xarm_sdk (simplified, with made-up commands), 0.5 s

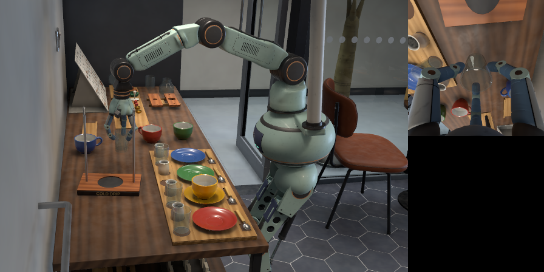R 634 180 139, 1 0 -100, 82 -58 1, 47, tips 0 -31 146, 28 16 146, -28 16 146. Base. Camera 499 1905 834, -9 -92 -37, -100 8 5
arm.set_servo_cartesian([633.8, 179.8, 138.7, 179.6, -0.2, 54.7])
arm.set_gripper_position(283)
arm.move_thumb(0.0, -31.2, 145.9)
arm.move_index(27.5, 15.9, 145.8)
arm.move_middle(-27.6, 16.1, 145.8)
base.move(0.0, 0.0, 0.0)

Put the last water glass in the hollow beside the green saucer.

arm.set_servo_cartesian([530.5, 205.6, 172.2, 180.0, 0.2, 45.1])
arm.set_gripper_position(194)
arm.move_thumb(0.0, -20.1, 142.5)
arm.move_index(13.4, 7.4, 140.4)
arm.move_middle(-13.5, 7.6, 140.4)
base.move(-0.1, 0.1, 0.0)
